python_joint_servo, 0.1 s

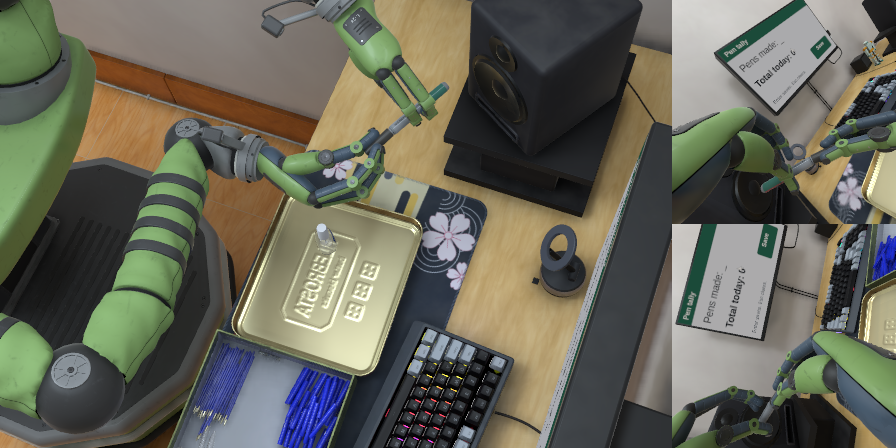R joints 7 91 57 109 -6 -98 32, 651 187 221, 73 64 22, 68 -68 -28, 5, tips 15 32 147, 23 52 144, 5 52 144. L joints -17 20 -27 118 -61 -27 21, 685 246 243, 46 -7 -88, -75 50 -43, 27, tips 15 -20 147, 23 -62 144, 6 -62 143. Torso joints 416. Camera 939 -325 1309, -24 33 -91, 92 38 -11
right.servo_j([0.122, 1.582, 0.991, 1.903, -0.107, -1.704, 0.563])
right.gripper.move(0.005)
right.move_thumb(0.015, 0.032, 0.147)
right.move_index(0.023, 0.052, 0.144)
right.move_middle(0.005, 0.052, 0.144)
left.servo_j([-0.290, 0.349, -0.476, 2.052, -1.073, -0.467, 0.362])
left.gripper.move(0.027)
left.move_thumb(0.015, -0.020, 0.147)
left.move_index(0.023, -0.062, 0.144)
left.move_middle(0.006, -0.062, 0.143)
torso.move(0.416)

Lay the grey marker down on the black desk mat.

right.gripper.move(0.000)
right.move_thumb(0.017, 0.050, 0.145)
right.move_index(0.021, 0.041, 0.139)
right.move_middle(0.005, 0.045, 0.140)
left.servo_j([-0.204, 0.375, -0.427, 2.000, -1.280, -0.510, 0.609])
